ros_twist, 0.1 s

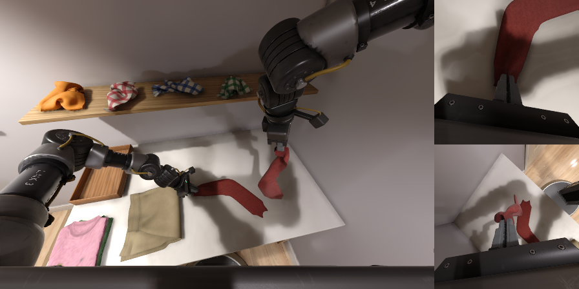R 431 -202 1185, 2 -33 -94, -91 39 -16, 4. L 458 113 811, 12 -48 -87, -97 -23 -1, 4. Base. Head 0 48. Camera 129 0 1528, 67 0 -74, 0 -100 0

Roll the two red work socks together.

right_twist: {linear: {x: 0.028, y: 0.017, z: -0.006}, angular: {x: 0.06, y: -0.12, z: -0.50}}
right_gripper: {position: 0.000}
left_twist: {linear: {x: 0.000, y: 0.000, z: 0.000}, angular: {x: 0.00, y: 0.00, z: 0.00}}
left_gripper: {position: 0.006}
cmd_vel: {linear: {x: 0.000, y: 0.000}, angular: {z: 0.00}}
head: {pan: 0.00, tilt: 0.00}
